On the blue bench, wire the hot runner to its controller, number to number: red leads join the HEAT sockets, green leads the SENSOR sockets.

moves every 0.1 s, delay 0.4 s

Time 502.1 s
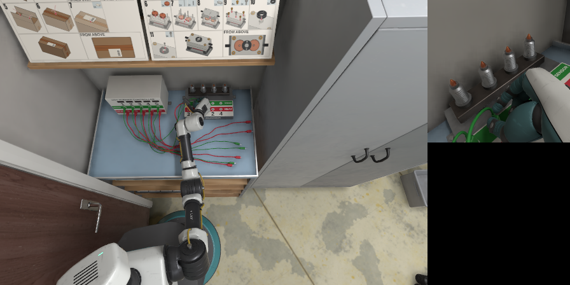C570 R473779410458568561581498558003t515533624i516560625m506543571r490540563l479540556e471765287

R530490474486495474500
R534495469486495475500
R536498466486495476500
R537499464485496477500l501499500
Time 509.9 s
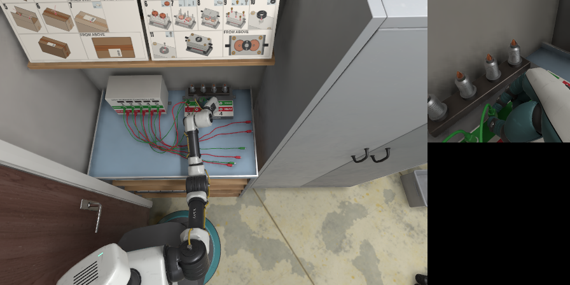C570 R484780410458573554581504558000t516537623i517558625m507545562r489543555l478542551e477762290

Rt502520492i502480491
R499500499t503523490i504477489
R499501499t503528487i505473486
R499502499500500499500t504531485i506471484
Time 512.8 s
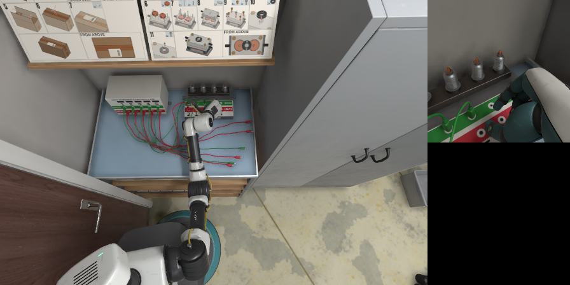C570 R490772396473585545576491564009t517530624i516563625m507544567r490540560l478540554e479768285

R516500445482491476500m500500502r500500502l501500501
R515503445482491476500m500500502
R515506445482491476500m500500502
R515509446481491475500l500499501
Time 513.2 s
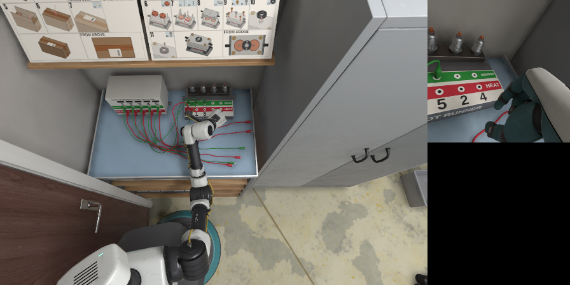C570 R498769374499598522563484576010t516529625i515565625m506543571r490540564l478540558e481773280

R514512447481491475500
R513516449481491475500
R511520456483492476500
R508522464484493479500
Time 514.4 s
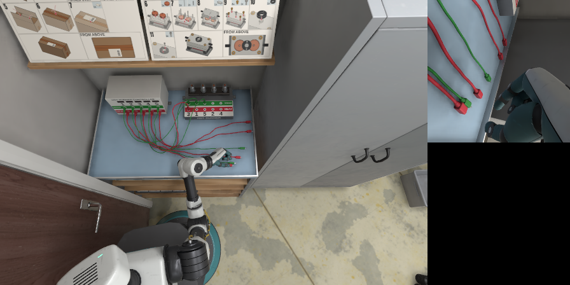C570 R514781325571567479529500596010t516529625i515565625m506543574r490540566l478539560e477792248

R498499500
hold
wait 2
R506505496
R513511493
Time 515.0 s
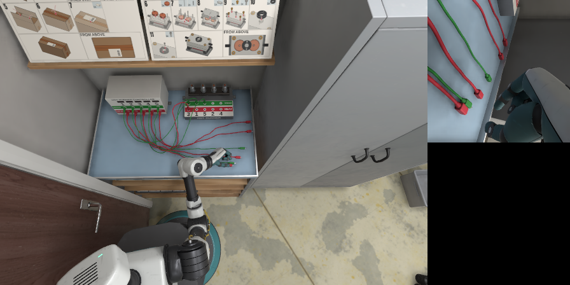C570 R514781325571567479529500596010t516529625i515565625m506543574r490540566l478539560e477792249

R518517490499501499500
R518519490
R515522491500501500500
R511523493
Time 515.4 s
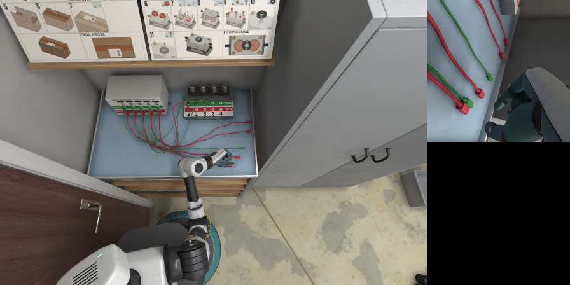C570 R515783324571567479529500596010t516529625i515565625m506543574r490540566l478539560e478792248

R506518496
R502510498
R500503500
hold
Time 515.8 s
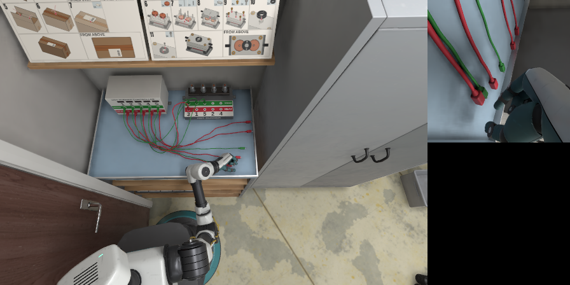C570 R522792321571567477530500595010t516529625i515565625m506543574r490540566l478539560e487794241

R500500503t500499500
R500500505t501499500
R500499507
R500499507
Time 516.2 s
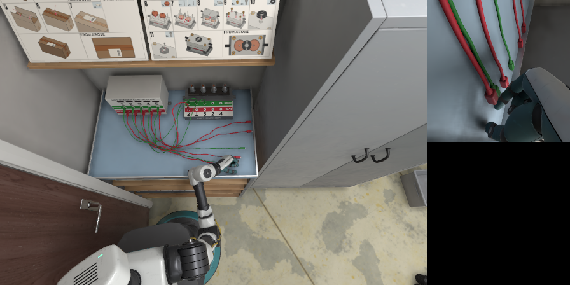C570 R524796320571567478530500595010t514529625i515565625m506543574r490540566l478539560e490794237

R499500505t501501499i500502500
R497500503
R492499501t502501499
R487499502i500502501
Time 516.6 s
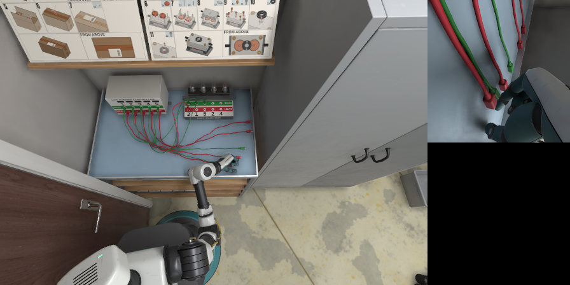C570 R524796322571567478530500595011t514528625i515563625m506543574r490540566l478539560e490794238

R484499502t501502500i500498500
R483499502t501506499i501493498m500500498r500500498l501501498
R483500502t501511498i502488497m500500497r500500497
R484499502t501508499i502492498m500500497l501501497
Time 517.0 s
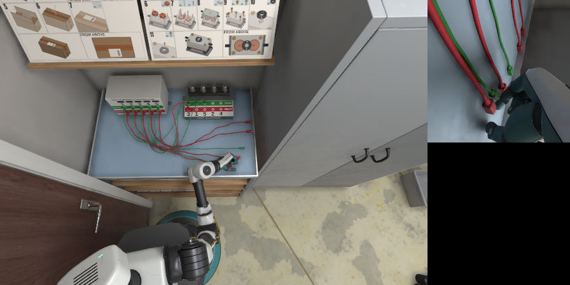C570 R522796323571567478530500595010t515529624i515565625m506544574r490540566l478539560e489794240

R489499501t500501500i500499500m500500497r500500497
Rt499496501i499503501m500500497r500500497l500500498
Rt500496501i499503501m500500497r500501498l500500498
Rt500498501m500500499r500501500l500500499
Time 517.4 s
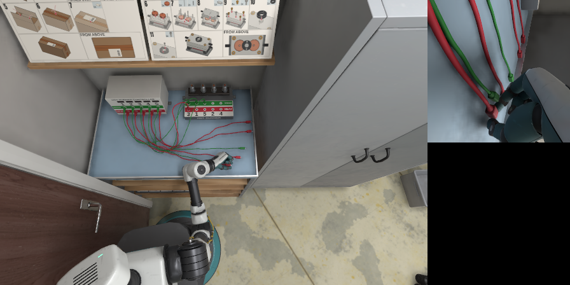C570 R516796325571567478530500595001t515535623i516559624m506544572r490540564l479540558e481794241

Rt500496501i499506501m500500502r500500502l500500502
R499495499i499507501
R499487499t500496500i499507501m500500502r500500502
R499476500i500503501m500500502r500500502l500500502
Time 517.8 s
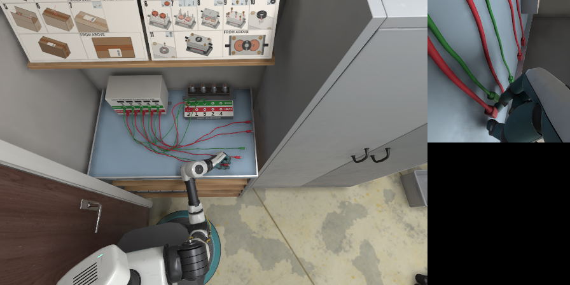C570 R514796325571567478530500595004t515532624i516559624m506544569r490541561l479540555e478794241

R499466500t500499500i500499500m500500502r500500502
R499466499m500500502r500500502
R499475499t500501500m500500502
R500488499l501499501
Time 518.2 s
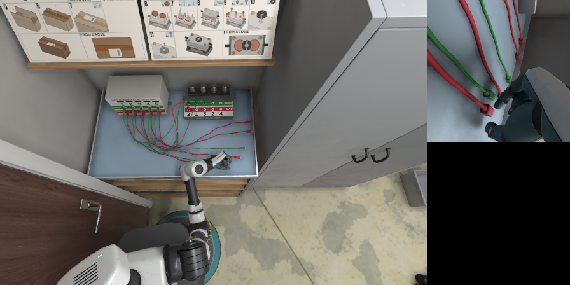C570 R514793325571567477530500595011t515529624i515566625m506544571r490541563l478540557e478794242

R500494499
hold
hold
hold
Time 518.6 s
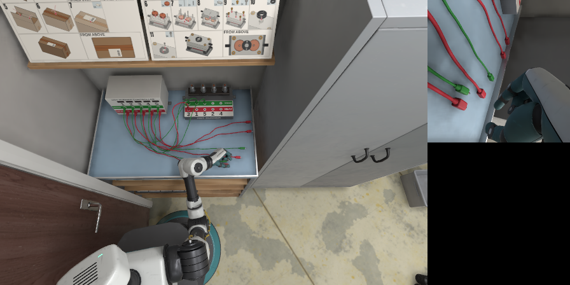C570 R514782325571567478530500595011t515529624i515565625m507543574r490541565l478540559e477792248

R505508495500504500500
R511518490501507500500
R514528487500506500500
R512531488500503500500
R507524492
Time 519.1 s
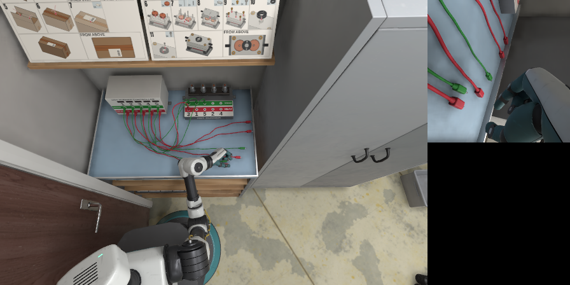C570 R514782325571567477530500595010t515529624i515565625m507543574r490541566l479539560e477792249

R502514496
R499505500
R499501501
R499500505t501500500
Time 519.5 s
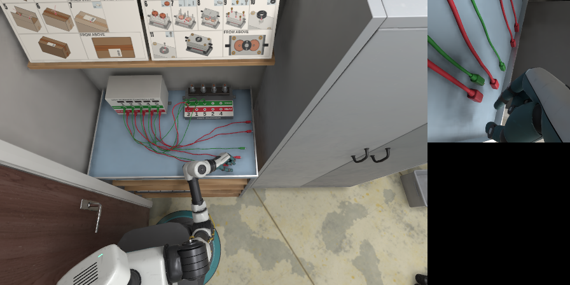C570 R519792321569567472537500593010t515529624i515565625m507543574r490541566l479539560e483794242

R500499509
R499499512
R499499512
R498500508
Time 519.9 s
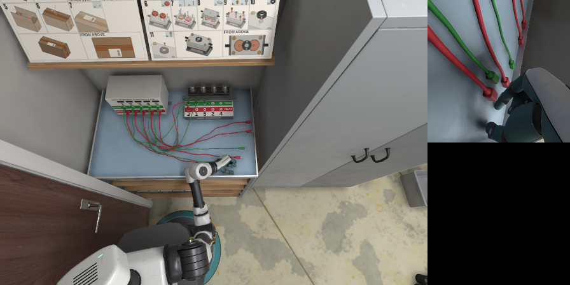C570 R520796320569567473537500593010t514529624i515565625m507543574r490541566l479539560e484794240

R496500503
R491499500i500502500
R486499500t502500500
R483500500i500501500
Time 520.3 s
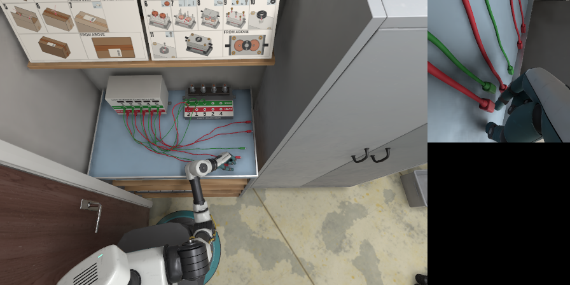C570 R520796324569567472537500593010t514529624i515564625m507543574r490541566l479539560e484793243

R481499500
R480499499t501503500i500498500
R482499499t501507498i501493498m500500497r500500498l500501498
R489500499t501508498i501492498r500500497l501500497
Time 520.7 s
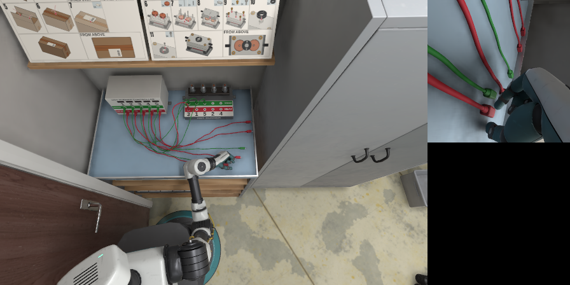C570 R517796325569567473537500593011t514529624i515565625m507544574r490541566l479539560e481793244

R495499500t501504499m500500497
Rt500501500i500498500m500500497r500500497l500500498
Ri500499500m500500497r500500497l500500498
Rt500499500i500501500m500500497
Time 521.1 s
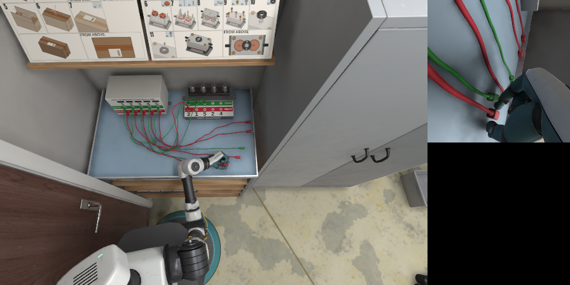C570 R510796325569567473537500593007t515532624i515564625m507544573r490541565l479539559e473793244

R499500499t501507498i501493498m500500499r500501499l500501499
Rt502519493i503482493m500500499r500501499l500501499
Rt504529487i506472487m500500498r500501498l500501499
Ri506472486m500500497r500501497l500501498
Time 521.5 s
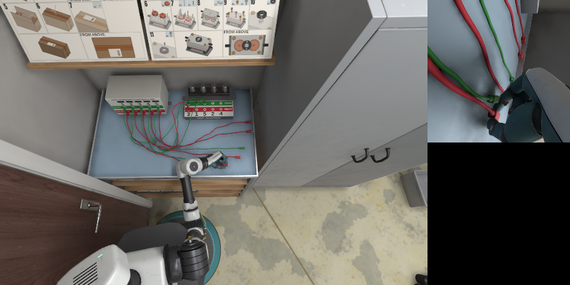C570 R509796325569567473537500593004t515534623i516561624m507544569r490541561l479539556e472793244

Ri506471486m500500497l500501498
R499499499t503526488m500500497r499501498l500501498
R499496500502501502500m500501498r499501498l500501498
R500491503506501505500
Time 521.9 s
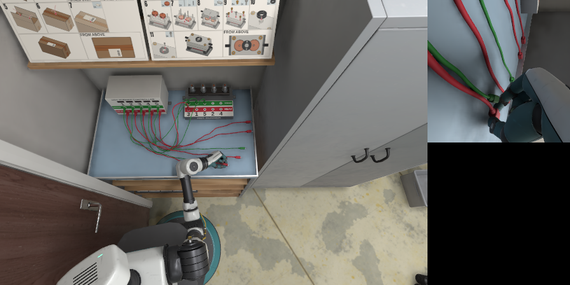C570 R509796325569567473537500593000t515537622i516560624m507544567r490541560l479540554e472793244

R498482512512502510500t503524489i505474487m500501499
R492474525518502515500t502516494i504481493m500501499r500501499l500500499
R486470538520503519500t501509497i502488496
R482473545519504519500
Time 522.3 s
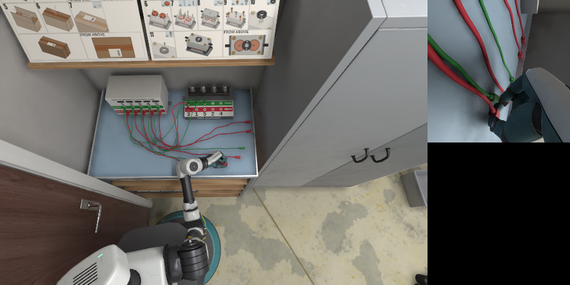C570 R509796325568568473537499593000t515537622i516559624m507544564r490542557l478542552e472793244

R479478548518504518500
R477481550517504518500
R475483549515504518500t502514495i502485494
R475484549514504517500t502518493i503482492
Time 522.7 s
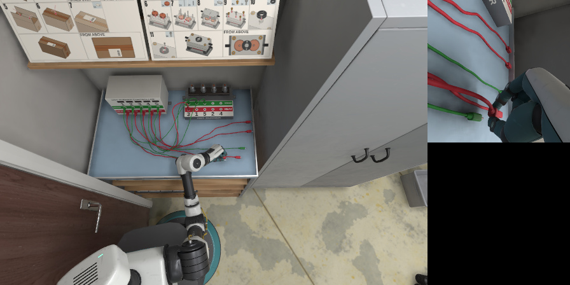C570 R506788335553584488541487590001t515537623i518560625m507546563r490543556l478542550e473791252

R475487549513504517500t503521492i504479491
R474488550513505518500t503524490i505476489
R474490549513505520500t504527488i505473487
R473491549513506522500t504528487i505472485
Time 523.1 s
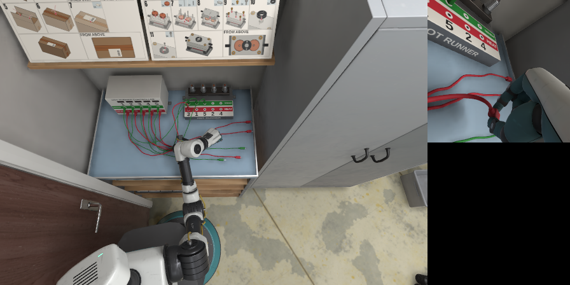C570 R497781357530595506551479583001t515536623i516559624m507546562r490543555l478542550e471783267

R475493547514507523500t504529486i506470485
R476495544514508525500
R480499535513508527500
R486501524513508528500
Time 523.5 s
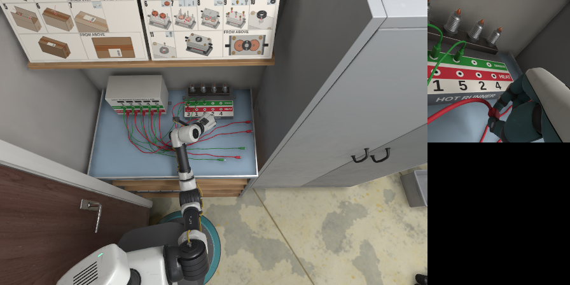C570 R486777378506597522562479575000t515537623i516559624m507546562r490543555l478542550e468774278

R493504512511508525500
R498504502507506518500t504530485i506469484
R500502498504503510500t503524490i504476489
R499500498502501504500t502516495i503483494m500500499r500500499
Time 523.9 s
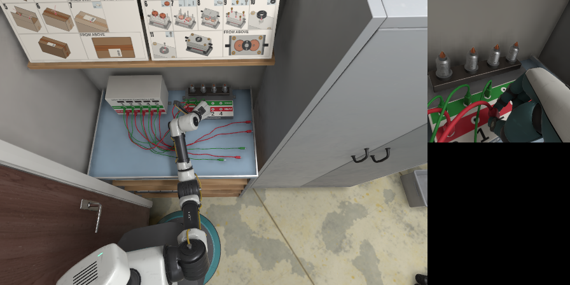C570 R475775397477589540575490565000t515537623i516559625m507546562r490543555l478542550e468766286

Rt502513496i502486495
hold
Rm499500501r500500501
R500498498
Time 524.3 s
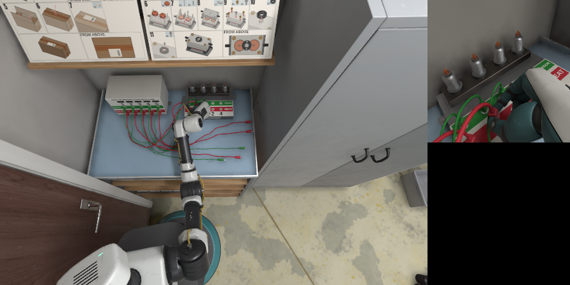C570 R473777401459575552581505558000t515537623i517559625m507546562r490543555l478542550e470768285

hold
R500499499500500502500
R500503499498500508500
R500507499496500512500
R500507499496500509500
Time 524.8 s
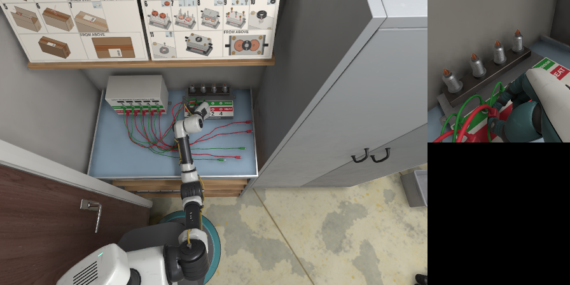C570 R473777401458574552581505558001t514537623i517560625m506546562r490543556l478542550e470768284

R500505499498500504500
R499504499
R499505498
R498506498502500498500
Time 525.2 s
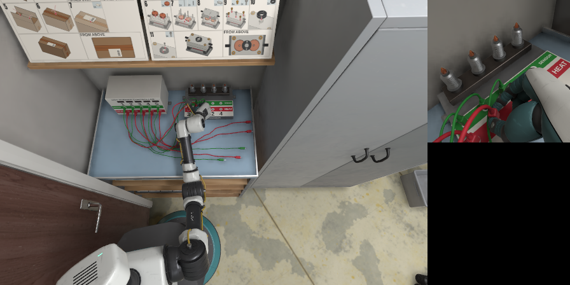C570 R473779400451571550580514558001t514537623i517560625m506546563r490543556l478542550e473768285

R498506498503500496500
R498504498t502515495i501483494l501500501
Rt502519493i502480492
R499503499t502522491i503477490
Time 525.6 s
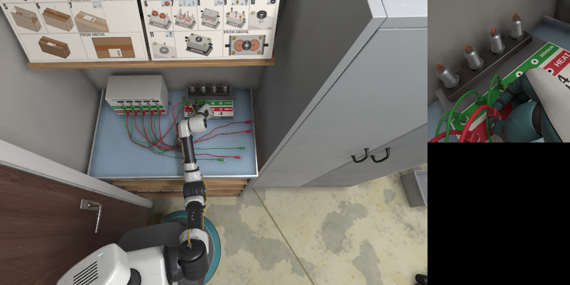C570 R473782400449570549580518558001t514537623i517560625m506546563r490543556l478542550e473768285

Rt503526489i505474488
Rt504530486i505470485
Rt504531485i503469484
Rt505532484i505469483
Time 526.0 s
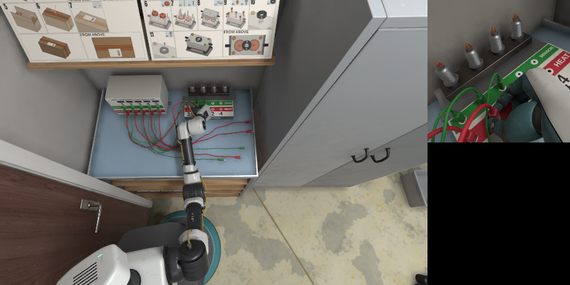C570 R473783400451571551580513558001t515537624i516559625m506546562r490543556l478542551e473770284

hold
R498502498
R498503498500500499500
R498505498501500498500
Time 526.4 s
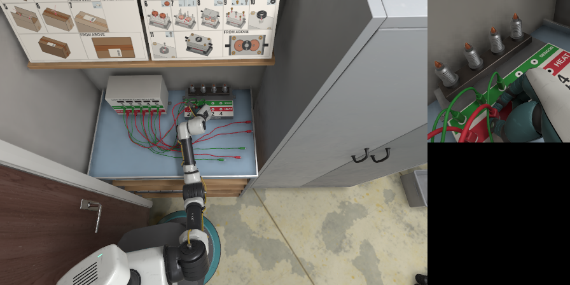C570 R473783400451571551580513558000t515537624i516558625m506546563r490543556l478542551e473770284

R497507498501500497500
R497509497501500496500
R497511497501500497500
R498514498
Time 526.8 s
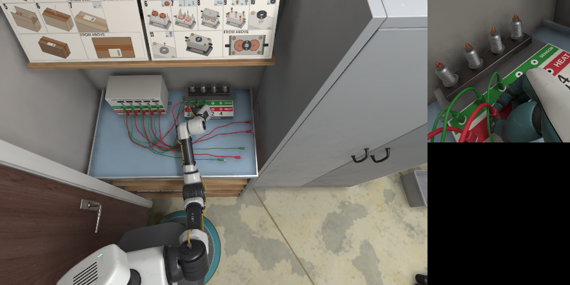C570 R473783400452571552581512558000t515537623i516559625m506546563r490543556l478542551e473770283

R498515499
hold
Rt502531485
hold
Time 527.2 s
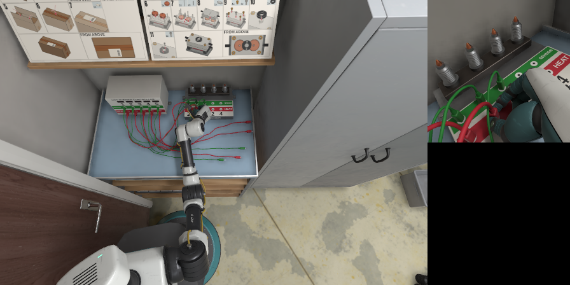C570 R473784400455571555581507558000t516537623i517559625m506546563r490543556l478542551e472771282

hold
R499503498499500500500t500518493i502482492
R500496499500500500500t500502500i500498500
R500495499t500498500i500502500
R500494498500500499500t501496500i501504500
R501490497499498495500
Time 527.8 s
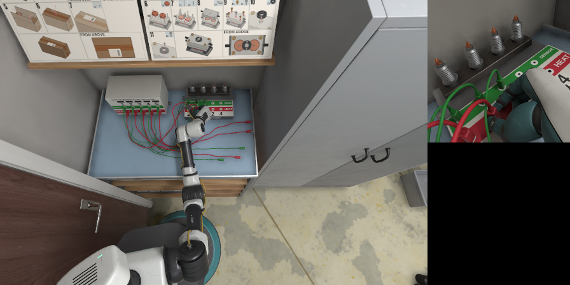C570 R473785400455570555581507558000t517537623i517559625m506546563r490543556l478542551e472771282

R503486496498496489500
R510481496496494481500t500497500m500500502r500499501l500499501
R517481495494492476500i499500500m500499503r500499502
R527481494492491474500i499500500m500500502l500499501
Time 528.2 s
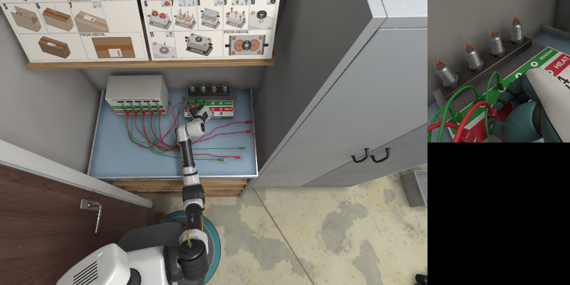C570 R473784400455571555581506558005t516533624i516562625m506546563r490543556l478542551e472772282

R534486493491490474500t499499500i499501500m500498504r500500503l501498503
R541489493491490474500t499499500m500499503r500500504l501499505
R545493492490491474500m500497505r500500504
R548496492489491474500m500498504r500497504l500500502
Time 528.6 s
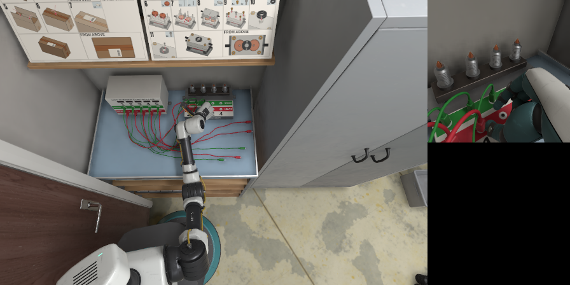C570 R479778399472584546574489566009t517530624i516563625m506545565r490542558l478541552e472769284

R549498492489491475500m500499504r500498504l500500502
R550501492488491476500
R550503492487491476500r500500502
R548504492486491476500m500501502l500500501
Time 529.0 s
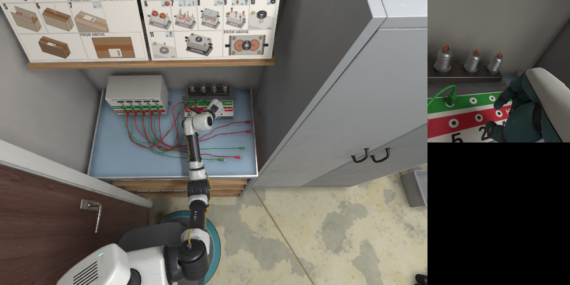C570 R497775395499595531558475578009t516530624i516565625m506542569r490542562l479540556e478766287

R546506492486491476500
R541507492485492477500l501500501
R536508492484492477500m500501501
R527507492483492477500m500501501
